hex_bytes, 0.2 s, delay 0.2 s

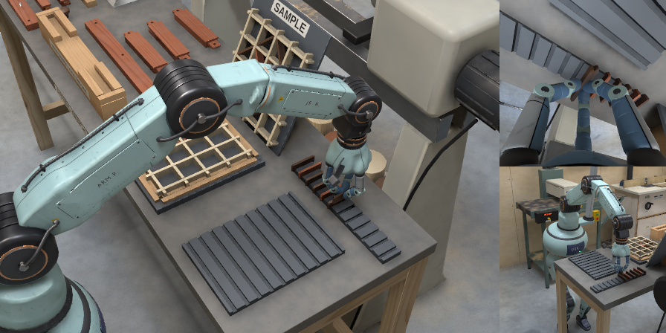R 199 1024 942, 0 100 0, -55 0 83, 1, tips 0 -10 146, 5 5 144, -5 5 144. Base. Camera 1092, 0 71 70, 100 1 0

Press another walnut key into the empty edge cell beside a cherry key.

9419F27F67F180D720CE6800800800800800800800800800800800800
